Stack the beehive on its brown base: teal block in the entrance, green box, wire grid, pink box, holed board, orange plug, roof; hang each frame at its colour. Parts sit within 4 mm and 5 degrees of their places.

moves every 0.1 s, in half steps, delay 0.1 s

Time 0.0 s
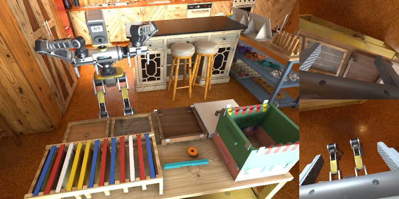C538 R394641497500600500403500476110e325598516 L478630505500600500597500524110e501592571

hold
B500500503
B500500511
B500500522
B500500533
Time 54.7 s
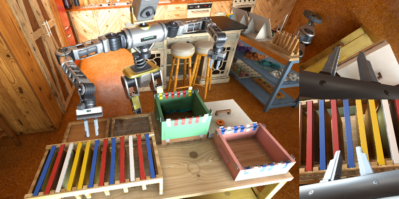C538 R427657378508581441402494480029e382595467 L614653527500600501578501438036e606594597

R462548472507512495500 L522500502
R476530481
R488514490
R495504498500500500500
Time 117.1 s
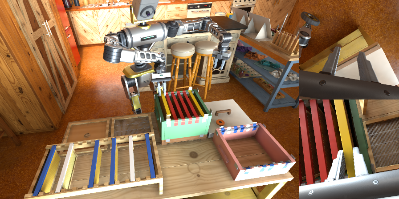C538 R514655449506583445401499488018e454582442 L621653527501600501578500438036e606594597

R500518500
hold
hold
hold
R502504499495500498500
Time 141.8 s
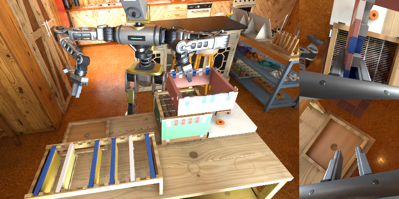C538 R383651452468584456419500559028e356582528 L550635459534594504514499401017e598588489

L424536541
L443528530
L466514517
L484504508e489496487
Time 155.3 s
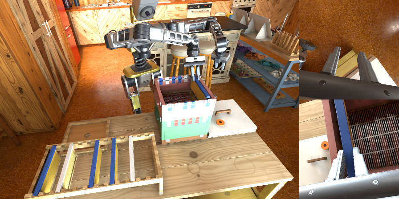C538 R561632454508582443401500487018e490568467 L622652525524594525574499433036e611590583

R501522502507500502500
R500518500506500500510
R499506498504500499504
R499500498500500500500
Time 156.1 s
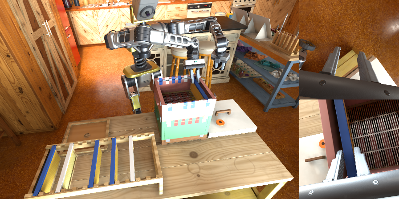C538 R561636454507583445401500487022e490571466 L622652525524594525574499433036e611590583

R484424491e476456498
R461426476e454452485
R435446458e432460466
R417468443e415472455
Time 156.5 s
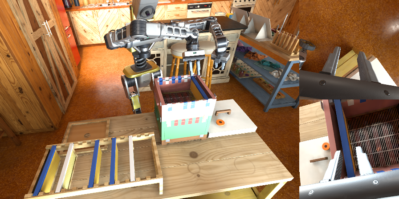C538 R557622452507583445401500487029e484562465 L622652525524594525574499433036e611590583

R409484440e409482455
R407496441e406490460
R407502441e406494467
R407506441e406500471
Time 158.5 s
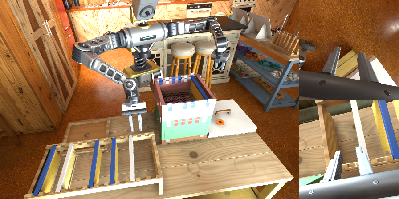C538 R478657383507584446401499487029e416583445 L622652525524594525574499433036e611590583

R472548464
R486528480
R495510491
R499500498
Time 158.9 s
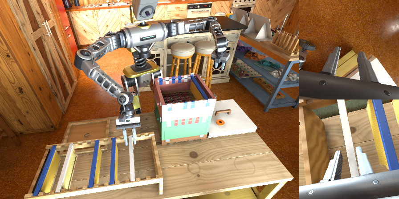C538 R472669375507584445401500487029e417591445 L622652525524594525574499433036e611590583

hold
hold
R500516500
R500534500
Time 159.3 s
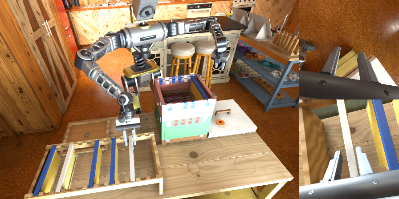C538 R471669375507583445401500487029e417591445 L622652525524594525574499433036e611590583

R502542499
R502536499
R500522500
hold
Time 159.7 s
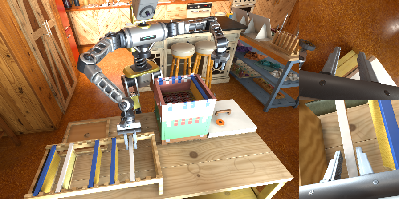C538 R472677375507583445401500487029e419595444 L622652525524594525574499433036e611590583

R500500500
R500500500500500500471
R500500500
hold
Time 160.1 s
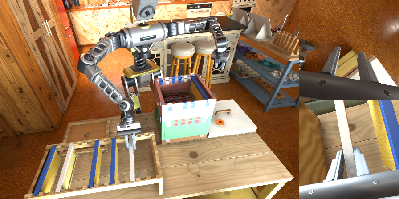C538 R471677374507583445401500487017e419596444 L622652525524594525574499433036e611590583

hold
R500496500
R500478500
R500454500e488474502
R500426500e483458506
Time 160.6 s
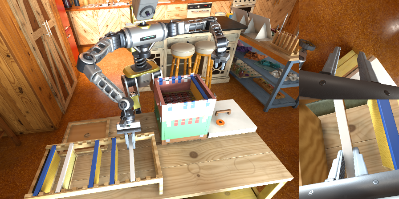C538 R472674374507583445401500487017e418595444 L622652525524594525574499433036e611590583

R503404501
R505394507
R511392513
R523400528e491456510
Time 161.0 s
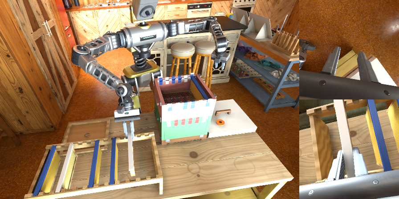C538 R473651376507583445401500487017e413583446 L622652525524594525574499433036e611590583

R538410544e497454510
R546418553e505460507
R549422558e510462505
R553428563e518460504
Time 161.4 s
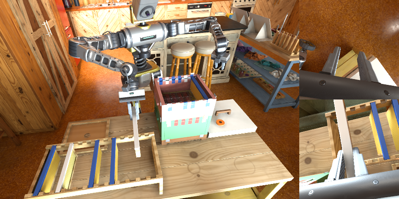C538 R480634386507583445401500487017e413576448 L622652525524594525574499433036e611590583

R554432565
R559436566
R562440569
R566446569
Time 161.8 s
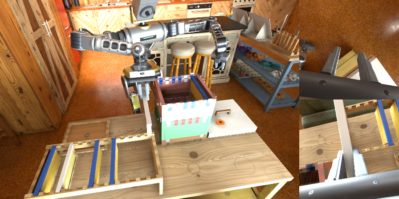C538 R492619400507583445401500487017e418568448 L622652525524594525574499433036e611590583

R571452570e556460502
R575460570e564460506
R577468569e571466508
R581480568e577474507
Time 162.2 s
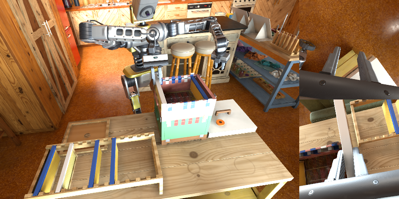C538 R507609416507583445401499487017e430560449 L622652525524594525574499433036e611590583

R585490567e584480509
R587498568e590486513
R588502565e592490519
R588504565e592494523
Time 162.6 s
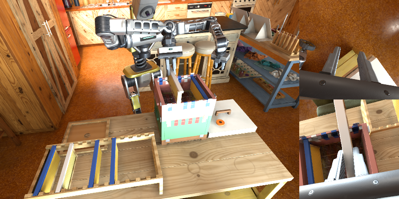C538 R526607431507583445401499487017e448555452 L622652525524594525574499433036e611590583

R586508566e591500528
R585510567e589506533
R581512562e584510537
R562512547e565510531
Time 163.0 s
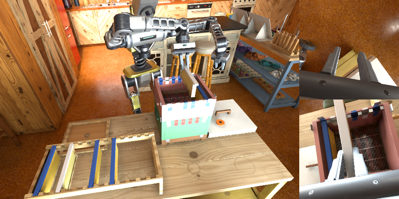C538 R546610447507584445401499487017e473556461 L622652525524594525574499433036e611590583

R542508531e543508523
R521502516e519504512
Re506500504
hold
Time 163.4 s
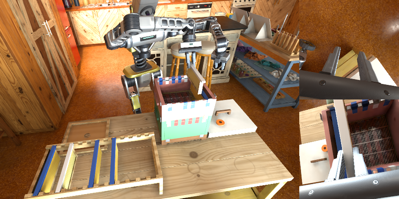C538 R552611452507583445401500487017e479557464 L622652525524594525574499433036e611590583

R500500500
R500502500
R499514498
R499530496
R498548494
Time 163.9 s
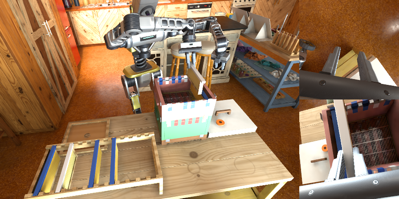C538 R552612452507583445401500487017e479557464 L622652525524594525574499433036e611590583

R499562496
R501568497499500498500
R500570500e511526494
R501554502
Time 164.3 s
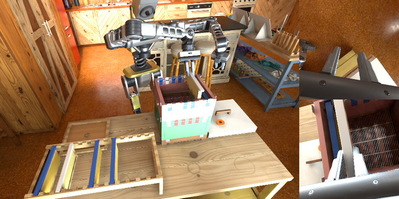C538 R552624451507583445401500487017e480563461 L622652525524594525574499433036e611590583

R501534502
R498516501
hold
R500500500
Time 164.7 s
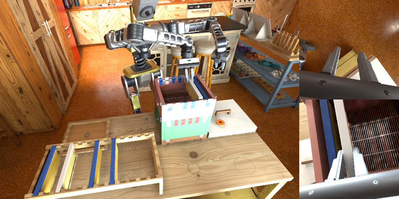C538 R552633451508583445401500487017e482566461 L622652525524594525574499433036e611590583

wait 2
R500504500496500501500
R502508499494500500500
R501514502494500500500
R500518504498500501500
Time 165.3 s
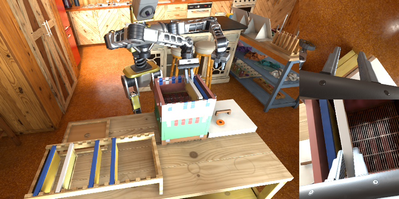C538 R552634451507582443401500487017e483567461 L622652525524594525574499433036e611590583

R499520503504500500500
R500520500506500500510
R499512498504500500507
hold
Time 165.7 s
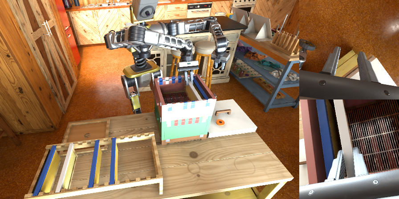C538 R552638452507583445401500487018e483569461 L622652525524594525574499433036e611590583

hold
R500496500
R500480500
R500458500500500500505
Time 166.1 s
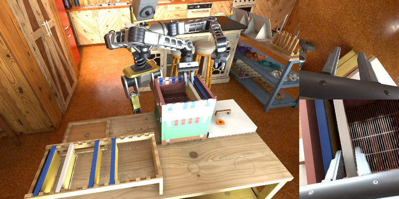C538 R552638451507583445401499487024e483569460 L622652525524594525574499433036e611590583

R497432497e483462506
R486418490e474454503
R461426474e450460487
R436446455e428468473
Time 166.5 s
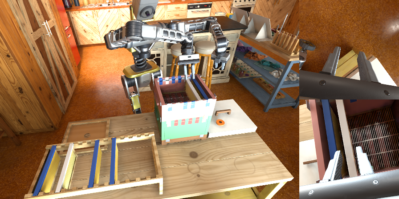C538 R551625450507583445401499487029e480562461 L622652525524594525574499433036e611590583

R421468442e415478467
R416486440e409488468
R415498438e408498470
R415504438e409504474
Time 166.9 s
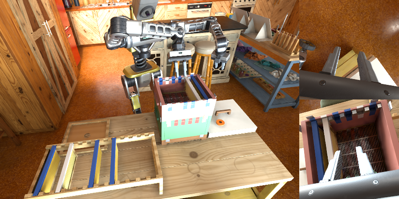C538 R535617439507583445401500486029e462557454 L622652525524594525574499433036e611590583

R413508438e409508478
R415514438e411514484
R418522439e415520489
R418526439e418524492
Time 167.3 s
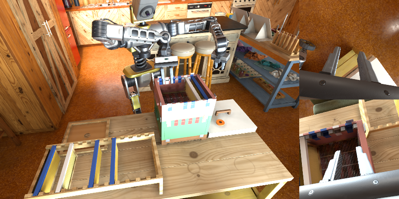C538 R517619425507583445401500486029e442559449 L622652525524594525574499433036e611590583

R420532440e421528495
R423540441e427530499
R425548442e434534501
R426552444e439536503
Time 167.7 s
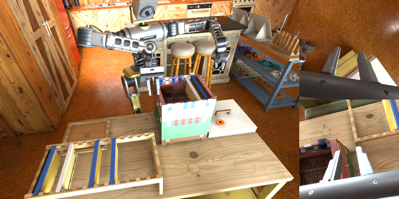C538 R497627410507583445401500487029e421567448 L622652525524594525574499433036e611590583

R428556444e446536505
R430558445e455534506
R433558446
R433560446
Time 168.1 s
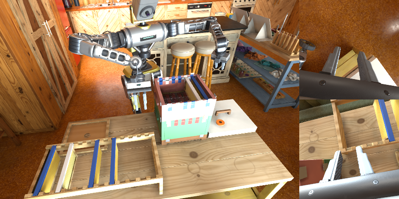C538 R484638399507583445401499487029e413573448 L622652525524594525574499433036e611590583

R433562446e460548508
R433562446
R431562447
R434560448
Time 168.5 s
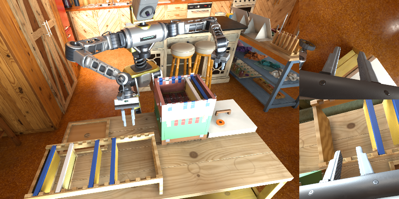C538 R469652387507583445401499487029e405582450 L622652525524594525574499433036e611590583

R434560448
R439556450
R452544462
R469528475
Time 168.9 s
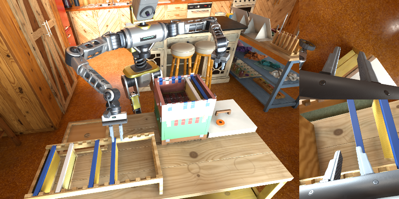C538 R455665375507583445401499487029e403589450 L622652525524594525574499433036e611590583

R485514488
hold
R500500500
hold
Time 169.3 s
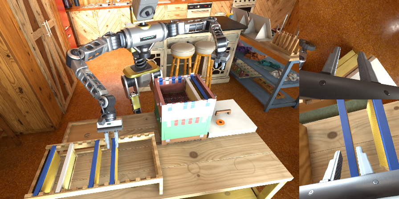C538 R451669372507583445401499487029e404591450 L622652525524594525574499433036e611590583

R500502500
R500518500
R497534499
R497540499
R500536500
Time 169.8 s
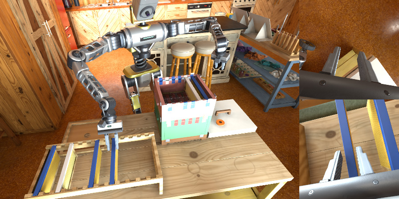C538 R450675372507583445401499487029e405594449 L622652525524594525574499433036e611590583

R502522499
hold
hold
R498500501502500499471
